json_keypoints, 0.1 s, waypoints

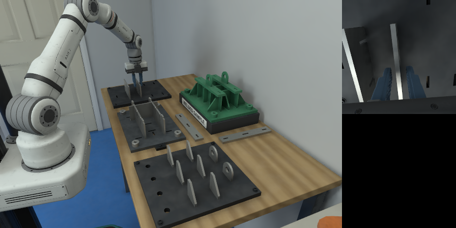R 408 517 56, 0 0 -100, 99 13 0, 23. Base. Camera 337 -709 527, 17 86 -48, 98 -22 -3
{"arm": {"points": [408.1, 516.8, 176.2, 386.9, 513.9, 56.2, 429.4, 519.6, 56.2]}, "base": [0.0, 0.0, 0.000]}

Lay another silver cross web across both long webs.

{"arm": {"points": [407.5, 516.4, 167.0, 386.0, 513.7, 47.0, 428.5, 519.4, 46.9]}, "base": [-0.1, 0.0, 0.000]}
